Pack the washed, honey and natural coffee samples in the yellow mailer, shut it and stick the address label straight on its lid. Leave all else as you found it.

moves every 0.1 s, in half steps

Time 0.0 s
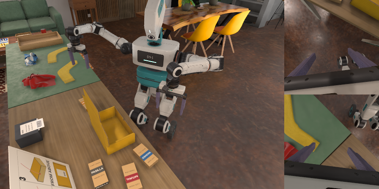C537 R380669558500600500591500460128e403618628 L538674441500600500409500540128e602618479

R500500500500500500460
R475502487492500509500
R435506467481500525500
R402502445472498538500
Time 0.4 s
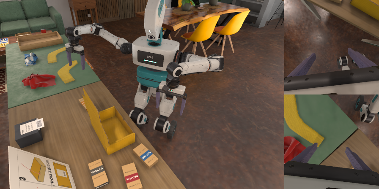C537 R373669555492599493591505459112e402620628 L538674441500600500409500540128e602618479

R382490429465494549500
R377472420462488559500
R380456415463484562500e494530506
R395434408464480564500
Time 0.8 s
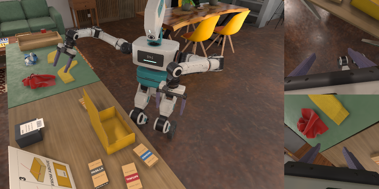C537 R344663536452579463586535463088e400627629 L538674441500600500409500540128e602618479

R412416402467476567500
R434400401468472571500
R461388399471468572500
R493380399473466574500
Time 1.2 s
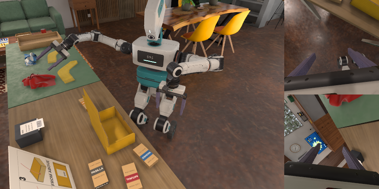C537 R332643517433542439569564468088e398634628 L538674441500600500409500540128e602618479

R521380403476464575500
R550384408478462574500
R578396416481460571500
R601414423482458561500
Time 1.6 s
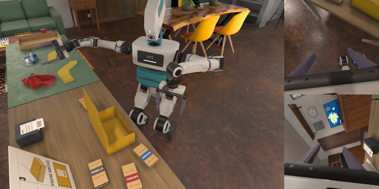C537 R342619497443496418535589471088e394646623 L538674441500600500409500540128e602618479

R616432431482456548500
R628448440480454536500
R638458451480452528500
R642464465480450521500
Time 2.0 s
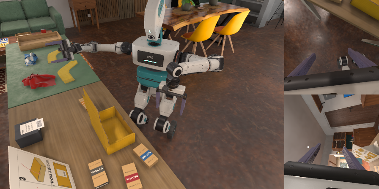C537 R370607484479471407519592466088e392655616 L538674441500600500409500540128e602618479

R642466479481450519500
R643468494481450519500
R645470506480450521500
R646478516480454528500
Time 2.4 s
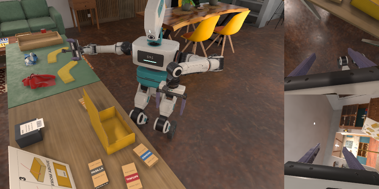C537 R406599482524455414518589459088e391657611 L538674441500600500409500540128e602618479

R647488524479458534500e496504474
R644502529478462543500
R643516532479466553500
R639536533479470559500
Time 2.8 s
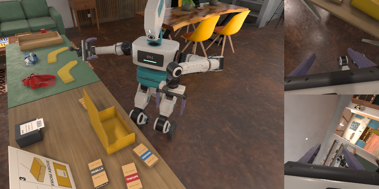C537 R434600488557457430503586449088e391658604 L538674441500600500409500540128e602618479

R634550537479472564500
R626568537479470566500
R619582537480470569500
R606596535482472573500
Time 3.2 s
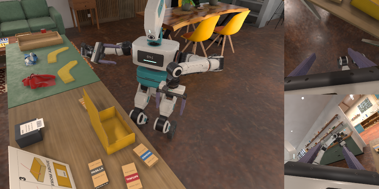C537 R463614496586484452476570433088e390657595 L538674441500600500409500540128e602618479

R589606534481472578500
R565616532482472581500e503466444
R540620525483474585500e504456448
R509616516486478587500
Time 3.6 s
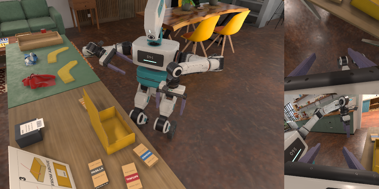C537 R478642503586541471456533417088e390650584 L538674441500600500409500540128e602618479

R480608509488482586500
R451596499489486588500
R426578492489488590500
R403554487491494589500
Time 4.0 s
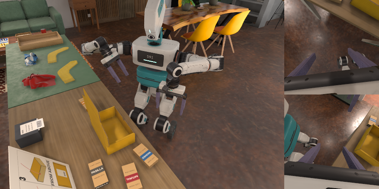C537 R465662502545585473456495410088e393641574 L538674441500600500409500540128e602618479

R386530484491500589500
R389504488492504578500e519444479
R408486490495506563500e515452487
R441486494496504539500
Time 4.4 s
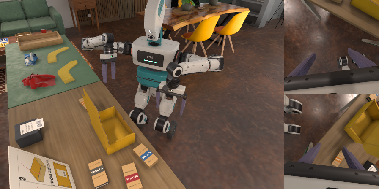C537 R445663500498595468463469412088e396629569 L538674441500600500409500540128e602618479

R476494497499502515500
hold
R500500500500500500500
hold
R502496499 L500498500
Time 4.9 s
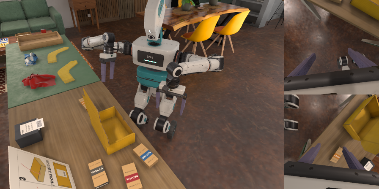C537 R442662500491594467465466413088e397628569 L538674441500600500409500540128e602618479

R502490499e500488500 L500488500e500490500
R500478500e500476500 L500476500e500476500
R501468502e500466500 L500468500e500466500
R501460502e500462500 L500460500e500460500
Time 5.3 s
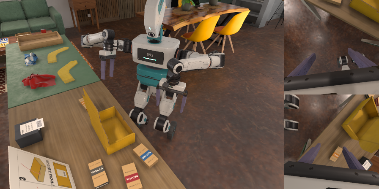C537 R442656500492594467465466413088e397623569 L538668441500600500409500540128e602613479

R500450500e501456497 L500450500e498456501
R500448500e501454497 L500448500e498456501
R500456500e502456499 L500456500e500458500
R500462500e500458500 L500462500e500458500
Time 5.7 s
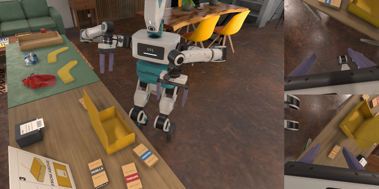C537 R442645500492594467465466413088e397613569 L538657441500600500409500540128e602604480

R500458500e500458500 L500458500e500456500
R500456500e500456500 L500456500e500456500
R500458500e500456500 L500458500e500458500
R500458500e500458500 L500458500e500458500
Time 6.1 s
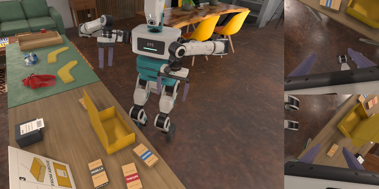C537 R442636500492594467465466413088e397604569 L538648441500600500409500540128e602594480

R500458500e500458500 L500458500e500458500
R500458500e500458500 L500458500e500458500
R500460500e500458500 L500460500e500460500
R500460500e502460499 L500460500e500460500
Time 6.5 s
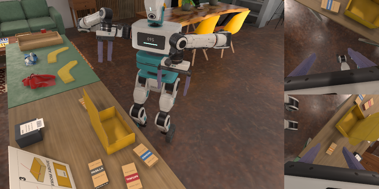C537 R442627500492594467465466413088e397594569 L538639441500600500409500540128e602584480

R500462500e499462498 L500462500e500462500
R500460500e499460498 L500460500e500460500
R500458500e500458500 L500458500e500458500
R500458500e500458500 L500460500e500458500
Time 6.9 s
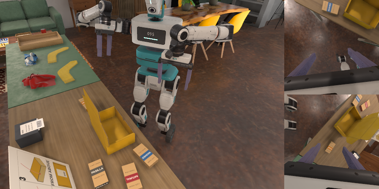C537 R442617500492594467465466413088e397585569 L538629441500600500409500540128e602575480

R500466500e500460500 L500466500e500460500
R499476498e499468503 L500476500e502466499
R499488498e498482501 L500486500e502482499
R500496500
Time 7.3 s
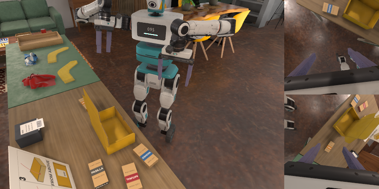C537 R442613500492594467465466413088e397579569 L538625441500600500409500540128e602568479

hold
hold
hold
hold
B500500502
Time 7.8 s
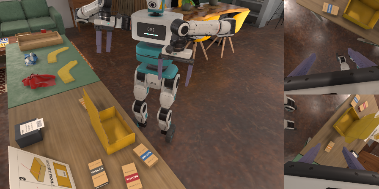C537 R442613500492594467465466413088e397579569 L538624441500600500409500540128e602569479

B501500509
L500500500 B501500520
B502500532
B502500542
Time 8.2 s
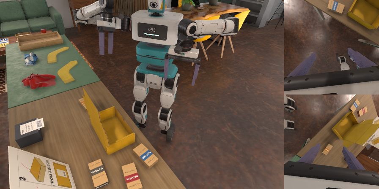C537 R447613494494594466470466411088e398579561 L546624442500600500406500535128e608569483

R502500499 L504500501 B503500551
R502500499 B503500559
B504500566
R502498499 B504501571
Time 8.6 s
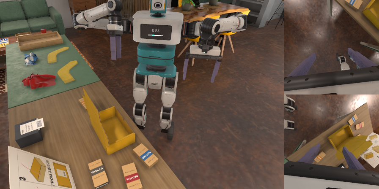C537 R466613478501594466489466407088e403579537 L575624447500600500401500515128e624569498

B504501574
R502500499 B504500576
B504500576
B504500574
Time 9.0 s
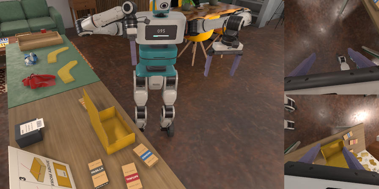C537 R492613465509594467511466406088e417578507 L605624461500600500400500491128e641569522

B504500571
B504500567
B504500560
B503500552
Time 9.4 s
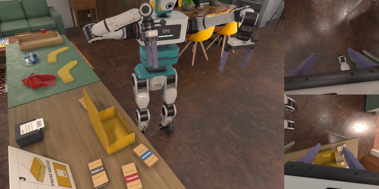C537 R516613459515594469529466410088e435578484 L627625477500600500404500472128e650569545

B502500543
R498498501 B502500533
L497500499 B501500522
R497500499 B501500511
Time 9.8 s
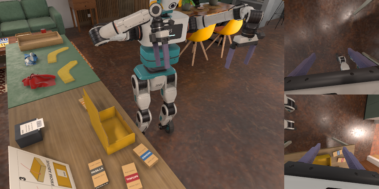C537 R526612457517594471537466413088e445578474 L635625485500600500407500464128e653569557

R496500499 B504500503
L499498498 B513500499
B526500499
B539500500
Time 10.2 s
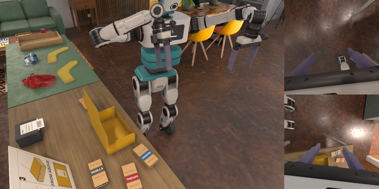C537 R529612450518594470537466414088e447579468 L638624478500600499407500463128e655569552

B550501501
B557501501
B560500501
B561499501
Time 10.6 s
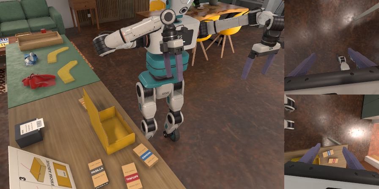C537 R539612426518594471537466414088e457579446 L648624454500600500407500463128e664569530

B559500501
B554500500
B546500500
B536500500
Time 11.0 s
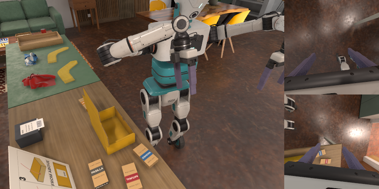C537 R548613405518594471538466414088e466579423 L657625433500600500407500463128e673569507

B524500500
B512500500
R499498504 B502500498
B499500492
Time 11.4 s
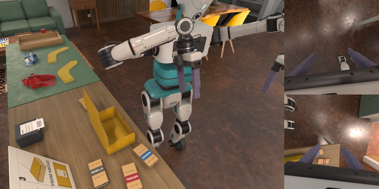C537 R549612401518594471537466413088e468579417 L658624428500600500407500463128e676569501

B499500484
B500500475
L499502498 B500500467
R498500501 L497500499 B501500461
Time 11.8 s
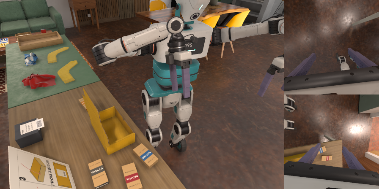C537 R539612401515594469530466411088e461579423 L650625420500600500404500471128e674569492

B501500454
R497500499 B500500448
B500500442
B500500437
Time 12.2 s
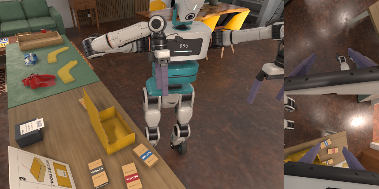C537 R522612404511594468517466407088e446579439 L634624406500600500401500485128e668569472

L498500501 B500500432
B500500428
B500500425
B500500422
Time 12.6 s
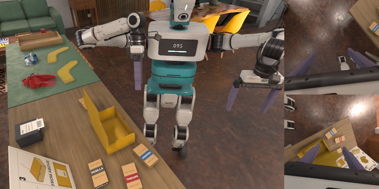C537 R493612415502594466493466406088e431579463 L603625389500600500401500511128e654569447

B500500420
R499500503 L499500498 B500500419
B500500419
R500500500 B500500420
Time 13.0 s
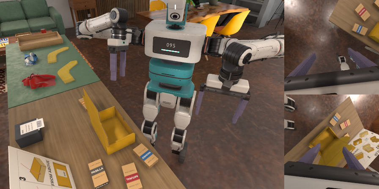C537 R469612433494594466470466411088e421579495 L568625379500600500406500535128e633569423

B500500421
B500500423
B500500426
B500500429
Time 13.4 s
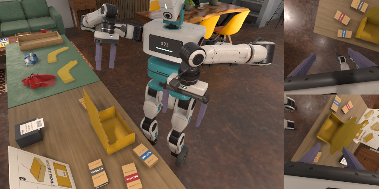C537 R452612451487594468452466419088e418579526 L538625378500600500416500554128e607569406

B500500433
B500500438
B500500444
L502500499 B500500450
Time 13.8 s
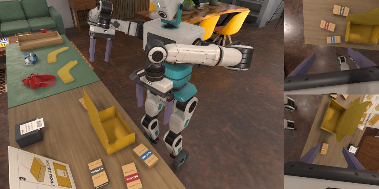C537 R440612473480594472436466431088e422579552 L509625384500600500429500571128e584569397

B500500456
B500500463
R501500497 B500500470
L502500499 B500500478
